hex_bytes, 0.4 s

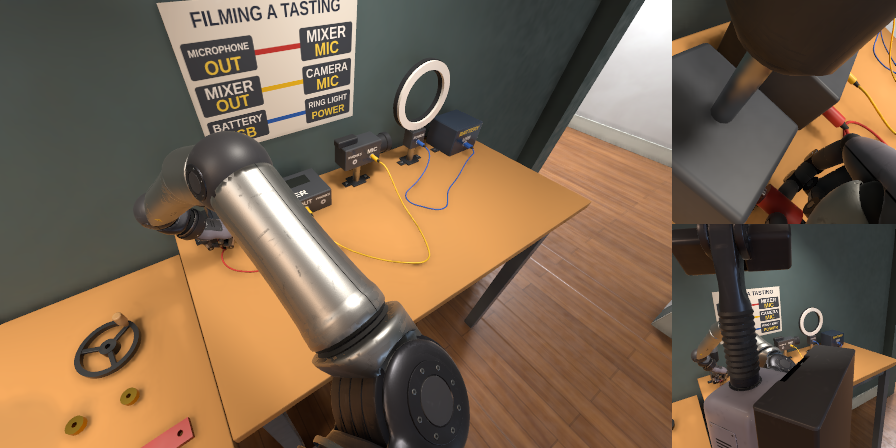R -277 531 443, -16 99 6, 88 11 47, 3, tips 13 28 89, 16 48 91, 6 38 52, -9 36 47. Base. Head -62 46. Camera 550, 0 72 70, 100 0 0

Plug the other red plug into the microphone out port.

8517FA8076A98097BCFFF800800800800800800800800800800800800800800800800800
